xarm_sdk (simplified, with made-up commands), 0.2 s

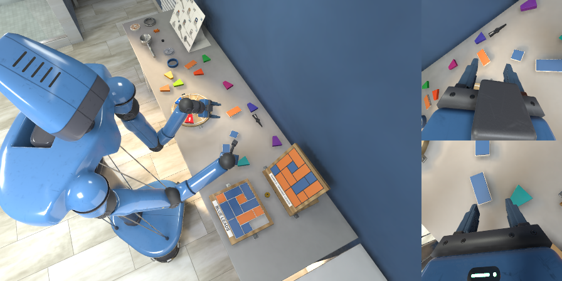R 560 175 906, 8 54 -84, 99 -16 -1, 59. L 482 408 1013, 71 34 -62, -3 -86 -50, 59. Base. Camera 514 -481 2178, -4 51 -86, 100 5 -2
right.set_servo_cartesian([559.8, 175.4, 906.0, -179.6, -32.8, 80.6])
right.set_gripper_position(533)
left.set_servo_cartesian([482.0, 408.0, 1013.3, -141.2, -36.8, -27.9])
left.set_gripper_position(535)
base.move(0.0, 0.0, 0.0)

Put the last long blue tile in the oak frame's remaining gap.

right.set_servo_cartesian([547.3, 221.7, 900.6, -179.5, -33.3, 87.1])
base.move(0.0, 0.1, 0.0)
